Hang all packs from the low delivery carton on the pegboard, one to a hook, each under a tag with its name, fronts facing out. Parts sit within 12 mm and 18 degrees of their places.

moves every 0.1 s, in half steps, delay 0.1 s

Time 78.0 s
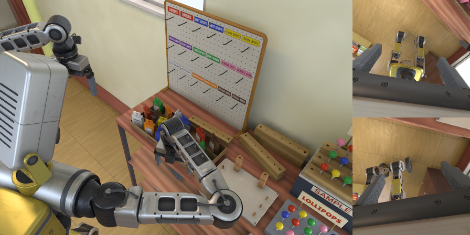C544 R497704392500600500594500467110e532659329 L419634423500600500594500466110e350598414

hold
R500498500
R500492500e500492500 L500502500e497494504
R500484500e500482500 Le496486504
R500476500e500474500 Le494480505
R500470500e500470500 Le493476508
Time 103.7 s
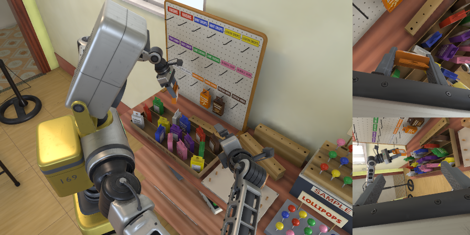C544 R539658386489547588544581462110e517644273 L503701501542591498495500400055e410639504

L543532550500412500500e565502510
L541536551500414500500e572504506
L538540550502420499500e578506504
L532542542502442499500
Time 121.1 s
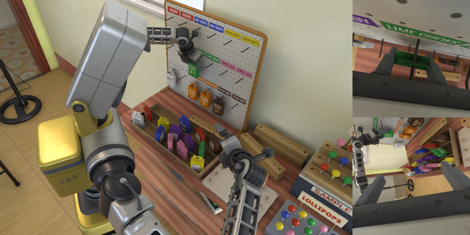C544 R539658386489547588544581462110e517644273 L524680525530590531571500430055e435628504

L500500500500500500511
hold
hold
hold
hold
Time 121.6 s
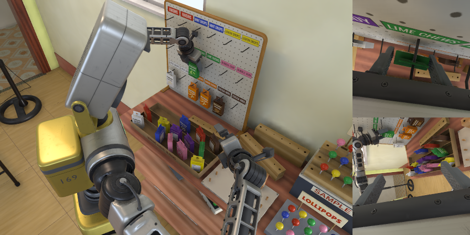C544 R539659386489547588544581462110e517644273 L524680525530590531571500430066e435628504

hold
L488508486500500500503
L473518469
L456534444e458510505
L448548423500502500500e455514504
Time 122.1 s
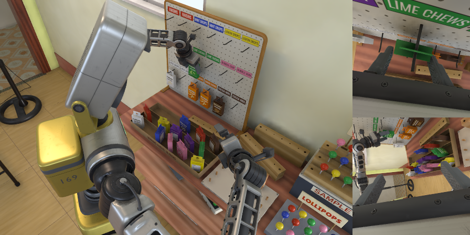C544 R539659386489547588544581462110e517644273 L520682521530590531572500430069e432629504

L454560409e468512503
L468568404498504501500
L485572402498504501500
L494578403498504501500
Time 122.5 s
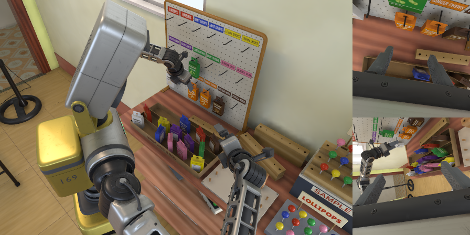C544 R539659386489547588544581462110e517644273 L511696501531590530570500429069e426631505

L502580405498506501500
L505576412
L507562434
L506544459
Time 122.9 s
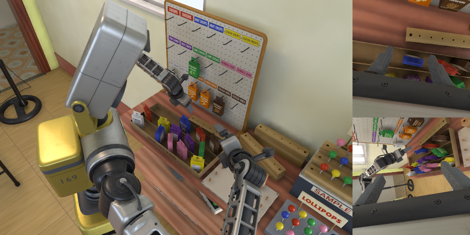C544 R539659386489547588544581462110e517644273 L511712482531591529568500427069e437636504

L503522483
L500506496500502500500
L500500500
hold
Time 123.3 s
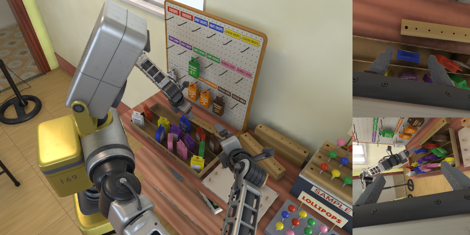C544 R539658386489547588544581462110e517644273 L512716478531591529567500426069e442638503

L501504502e504496498
L499522503e509502500
L498542501
L498558501
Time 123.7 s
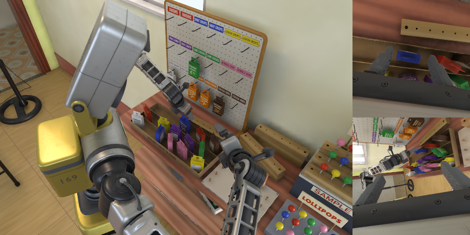C544 R539658386489547588544581462110e517644273 L512721478531591529567500426069e444639503

L500560500
L500552500
L500538500
L500520500
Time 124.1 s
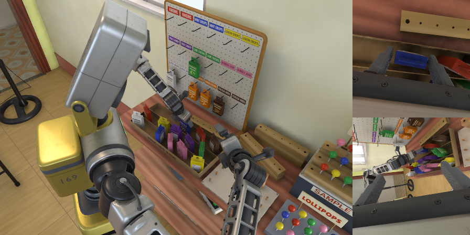C544 R539659386489547588544581462110e517644273 L512732479531591529567500426069e446645502

hold
L500502500
L500500500500500500484
hold
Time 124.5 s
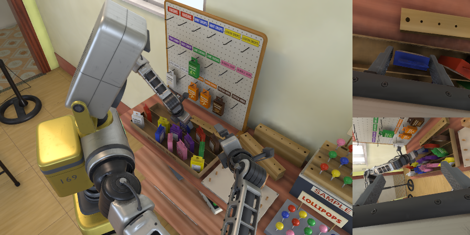C544 R539659386489547588544581462110e517644273 L512733478531591528567500426067e447645501

hold
L500500500500500500496
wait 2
L500474500e496484502
L499442503e485470505
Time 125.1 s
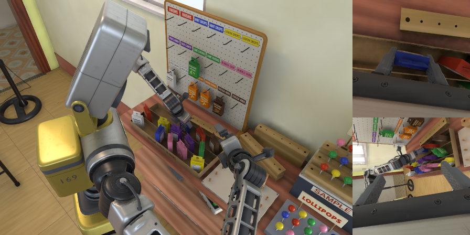C544 R539659386489547588544581462110e517644273 L512732478531591528567500426055e446644502

L498406510e466456512
Re500506500 L497382521500498500500e453448512
L497368535e445448510
L496366547500496500500e443454506
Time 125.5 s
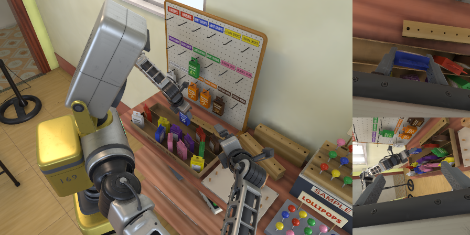C544 R539658386489547588544581462110e517644273 L512711482531591529568500426055e437634504

L497368553e445464503
L499370556500498500500e457472499
L500370558500496500500e465470497
L502372562
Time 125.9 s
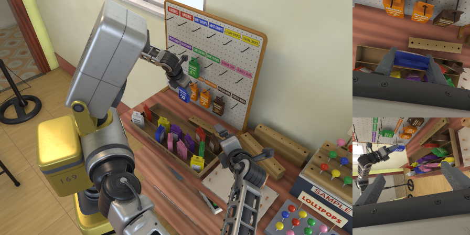C544 R539658386489547588544581462110e517645273 L511683493531591529569499428055e427627504

L503372564
L506374566501496502500
L513378567
L519386569502496499500e528458488
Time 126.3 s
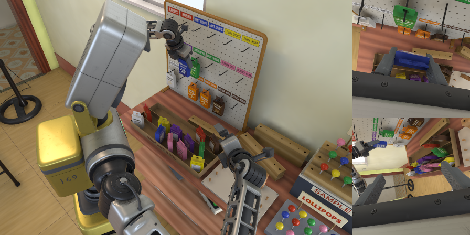C544 R539658386489547588544581462110e517645273 L512659505530591529571499429055e426623503

L522414558
L521444543
L514474524
hold
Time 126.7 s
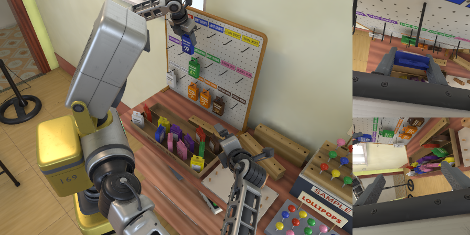C544 R539658386489547588544581462110e517645273 L516640517530591530572499430055e432615501

L501500502
hold
L503502501
L509506509
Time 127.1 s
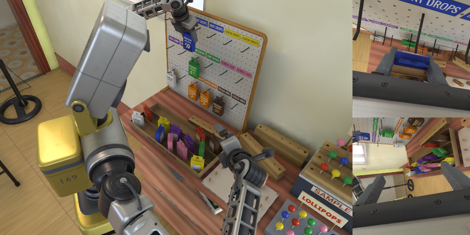C544 R539658386489547588544581462110e517645273 L517639518530590530572500430055e433615501

L517508516
L522510522
L523512524
L522510522
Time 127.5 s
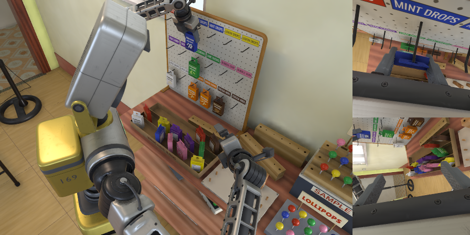C544 R539659386489547588544581462110e517645273 L520640521530591530572500430055e436615500

L521508519
L513506512
L504502504
hold
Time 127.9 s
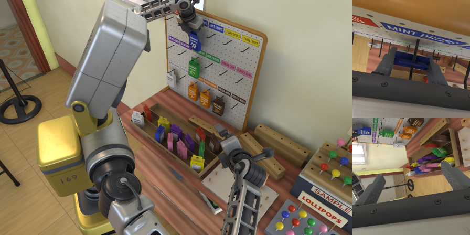C544 R539659386489547588544581462110e517645273 L524642525530591530572500430055e440615500

hold
L500500500500500500511
hold
hold
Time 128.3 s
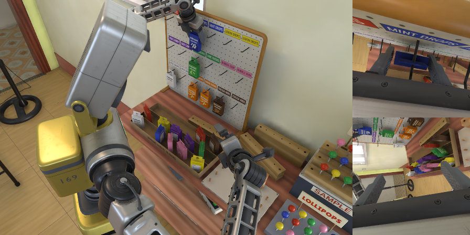C544 R539659386489547588544581462110e517645273 L524642525530590530572500430066e440615500

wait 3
L481500480
L463502458500504500500
L445510431500524500500e433516513
L438522412500548500500e418528514
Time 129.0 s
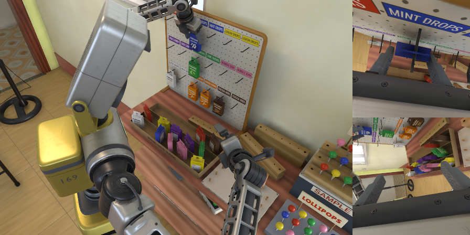C544 R539659386489547588544581462110e517645273 L519643519531590530570500428066e431617502

L447536408500570500500e421542512
L462544414498584501500e435544508
L472552418498592501500e448540504
L478560419498594501500e462532501
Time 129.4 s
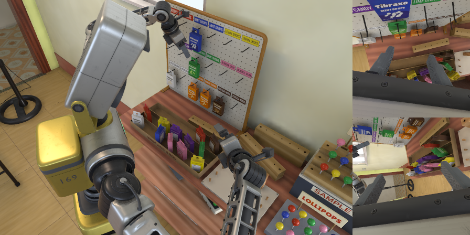C544 R539658386489547588544581462110e517645273 L508650501542590510524500403066e417626504

L482564424500594500500
L482568428500592500500
L484570432500592500500
L486574436500592500500
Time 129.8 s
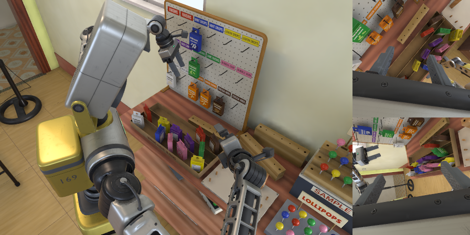C544 R539658386489547588544581462110e517645273 L505662486540590485465501406066e413630504

L488576439500592500500
L488578444500592500500
L490580449500592500500e554502505
L491582455500592500500e568498502
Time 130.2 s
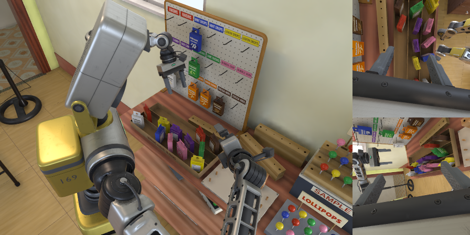C544 R539658386489547588544581462110e517645273 L501681472519590462410500457066e422633505

L489582461500592500500
L490586467502592499500
L493594472502590499500
L494598479500582500500
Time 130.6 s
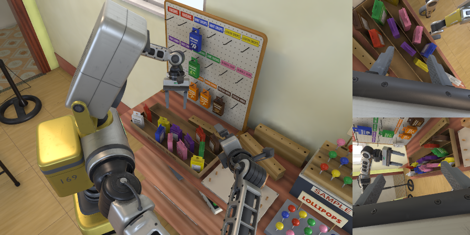C544 R539658386489547588544581462110e517645273 L499699464490591459403500523066e439636504

L496586487500554500500e558526487
L497566495501528497500e531520491
L499536498501510497500e512510496
hold
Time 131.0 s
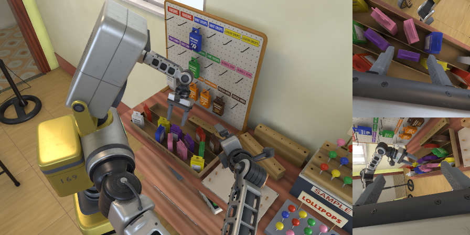C544 R539659386489547588544581462110e517645273 L498716461477591465417500555066e447641502

hold
hold
hold
hold
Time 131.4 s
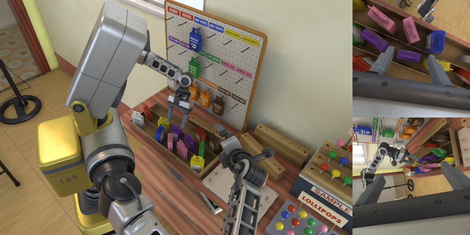C544 R539658386489547588544581462110e517645273 L498716461477591465417500555066e447641502

L500522500500496500500
L502546499500492500500
L500560500
L500560500
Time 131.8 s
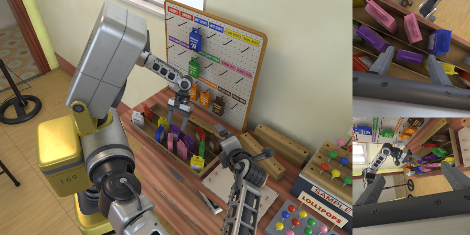C544 R539659386489547588544581462110e517645273 L499724461478591464415500552066e448644501

L500552500
L500538500
L500520500
L500508500
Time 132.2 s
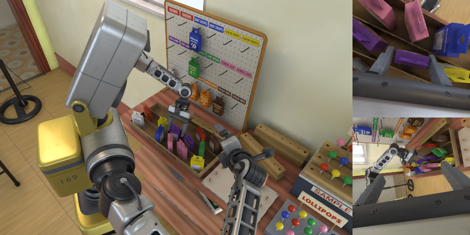C544 R539659386489547588544581462110e517645273 L499732461478591464415500552066e450648500

hold
L500500500500500500487
hold
hold
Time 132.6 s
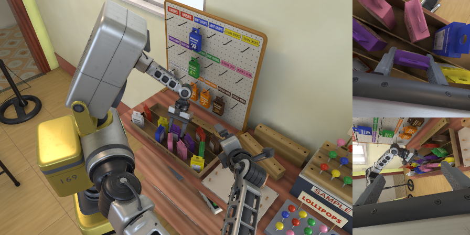C544 R539659386489547588544581462110e517645273 L499733461478591464415500552055e450648500

hold
L500498500500500500496
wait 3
L500476500e499482503
L500448500
L499412503500498500500
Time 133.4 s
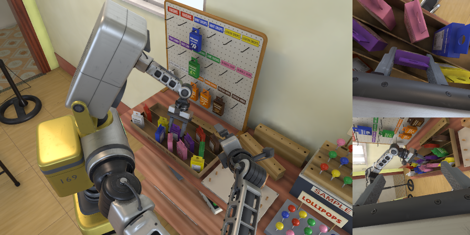C544 R539659386489547588544581462110e517645273 L499729461478591464415500552055e449645501

L497388508500490500500
Re500498500 L490382525500466500500e435454517
L483392542498438501500e408458517
L480408555498420501500
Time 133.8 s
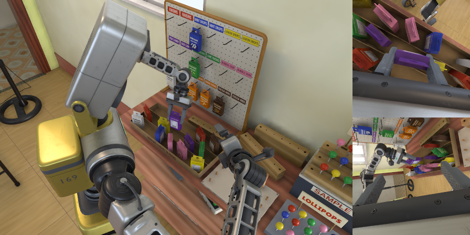C544 R539659386489547588544581462110e517645273 L497707465485591461407501536055e435636504

L478424560498414501500
L480432563498412501500
L481436570501412502500
L479440575501412502500
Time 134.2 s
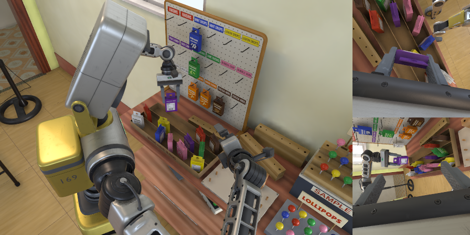C544 R539658386489547588544581462110e517645273 L494692476509591458402501482055e417635505

L478444580500412500500
L477446583498412501500
L478450587498412501500
L478456591500412500500
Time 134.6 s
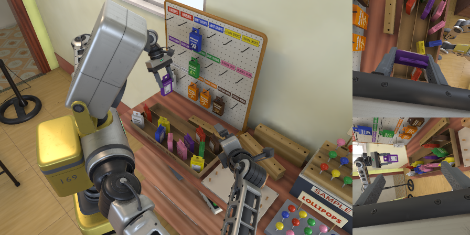C544 R539658386489547588544581462110e517645273 L488678495534590474439500420055e398639500

L478460594501410502500
L479466597501410502500
L481472601500412500500
L486482606500412500500
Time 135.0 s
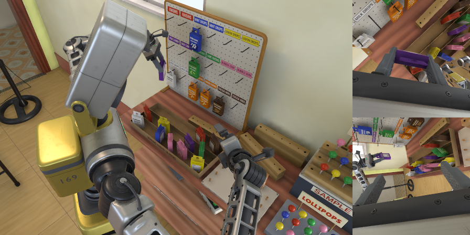C544 R539658386489547588544581462110e517645273 L484670516542591500501500400055e394640498

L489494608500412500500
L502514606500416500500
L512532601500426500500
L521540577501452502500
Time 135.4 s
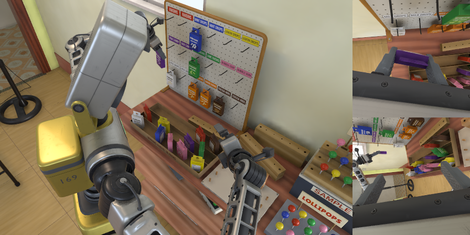C544 R539658386489547588544581462110e517645273 L482669536536591522554499416055e397638500

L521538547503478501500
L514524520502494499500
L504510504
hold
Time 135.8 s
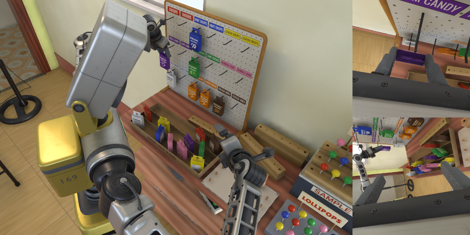C544 R539659386489547588544581462110e517645273 L486676548530591530572500430051e405637502

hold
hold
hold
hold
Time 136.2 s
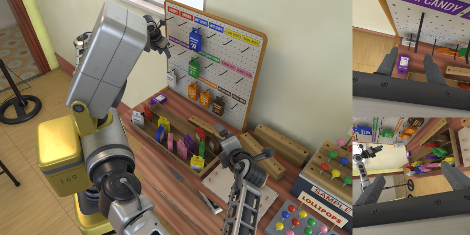C544 R539658386489547588544581462110e517645273 L486676548530591530572500430051e404637502

L490524498502500499525
L479552495504502496500
L465584493513506487500
L457608490521510479500
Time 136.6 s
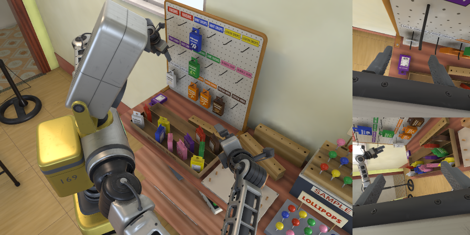C544 R539659386489547588544581462110e517645273 L484682547531590531571500430076e401638501

L451620487523512475500
Re500498500 L453618486523512475500e438506466
Re500496500 L460600487520510477500e462508477
Re498498501 L468580489514508479500e477514485
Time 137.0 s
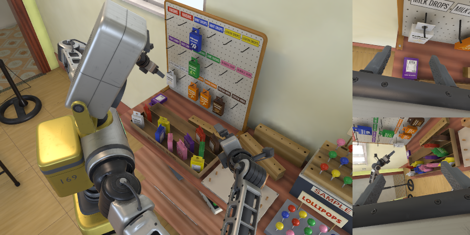C544 R539659386489547588544581462110e517644273 L474706545547577542566501425076e386640494

L473568491513508482500e484528486
L478564491512508487500
L479560493507504492500
L486544494503502496500e496528493
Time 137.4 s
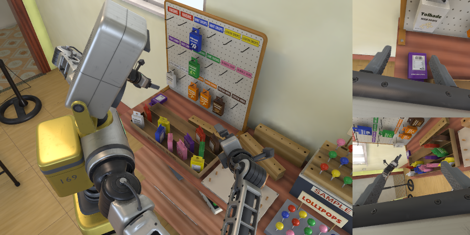C544 R539659386489547588544581462110e517644273 L468723543560565546561500421076e381648490

L493524495e503506501
Le504498503
hold
L498500501500500500500
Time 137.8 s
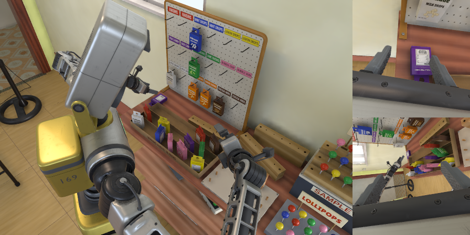C544 R539659386489547588544581462110e517644273 L466728542561564546561500420076e381649490

hold
hold
L519508497494498510496e538472530
L537520493485496519500e574454555
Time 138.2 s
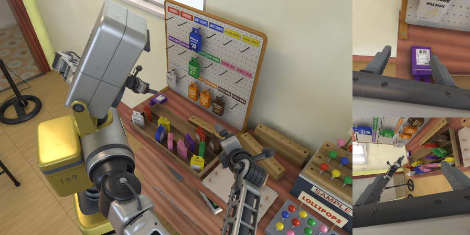C544 R539659386489547588544581462110e517644273 L466728542561564546561500420076e381650490

L547536488478494527500
L544546485475492530500
L530550485480496523500
L515548490490498512500e555506515
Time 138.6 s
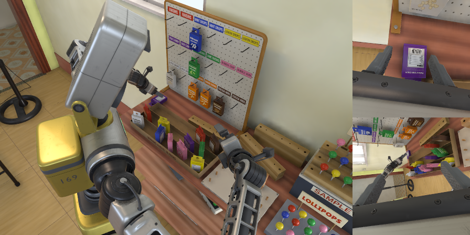C544 R539659386489547588544581462110e517644273 L475734540546580538564500423072e399642500

L503542496e532514506
L500534500500500500480e521514503
L500520500500500500500e512510501
hold
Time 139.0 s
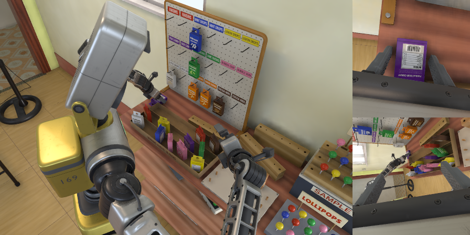C544 R539658386489547588544581462110e517645273 L477743539542584535564500423070e408644503

hold
hold
L500502500500500500496
hold
hold
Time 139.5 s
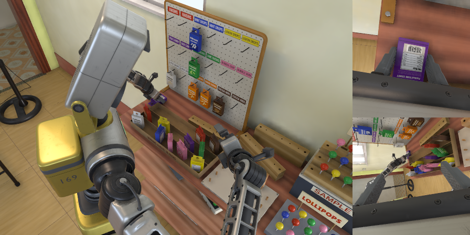C544 R539659386489547588544581462110e517644273 L477744539542584536565500424055e408645503

L500478500
L498454501499498503500
L494438501489486510500
L487438496479472520500
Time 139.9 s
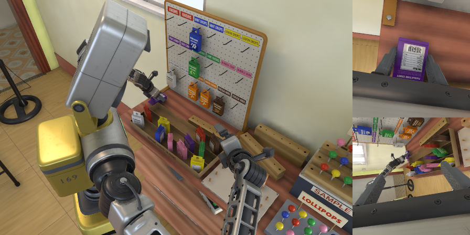C544 R539659386489547588544581462110e517644273 L476739539541584536565500424055e405643502

L479448488465456529500
L471458483454444534500
L466462477445440532500
L464464473440438528500
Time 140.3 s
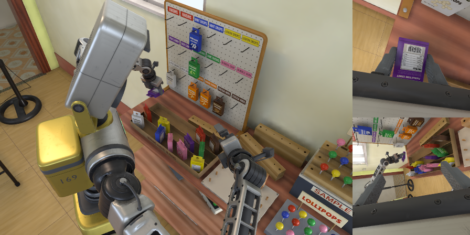C544 R539658386489547588544581462110e517644273 L471727536511598518587499452055e406641503

L462472468438438520500
L461480466437438513500
L461494466436438505500
L468506467436438498500
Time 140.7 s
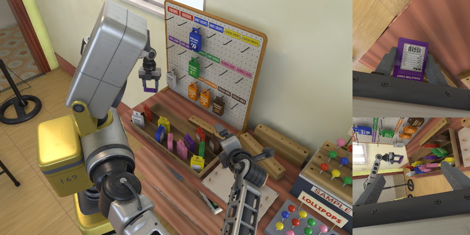C544 R539658386489547588544581462110e517644273 L463722530499597474600500496055e410641504

L476518470437438491500
L487524478441440485500
L496522488458454483500
L502516495475470486500
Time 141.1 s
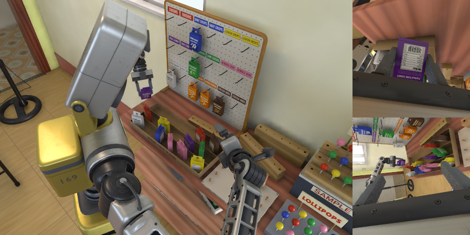C544 R539658386489547588544581462110e517644273 L458725524521579442594500535055e413646504

L503510496483478488500
L504510498484480490500
L504512498484482490500
L504514498483482488500
